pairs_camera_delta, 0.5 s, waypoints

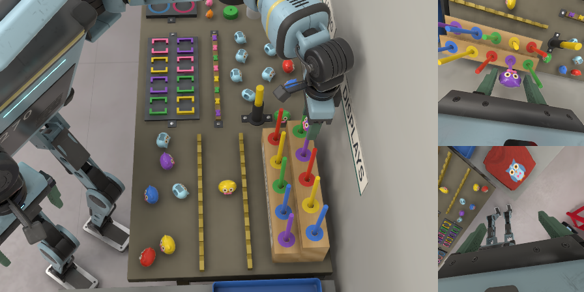R -305 134 866, 0 52 85, -56 71 -44, 110. L 200 -51 1180, -3 53 85, -4 -85 52, 55. Camera 1206, 0 -53 -85

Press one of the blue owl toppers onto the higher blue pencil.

R: position x=+0 y=+0 z=+0 rotation rx=+0.0 ry=+0.0 rz=+0.1 | L: position x=-66 y=-10 z=+0 rotation rx=-2.0 ry=-17.6 rz=-30.5
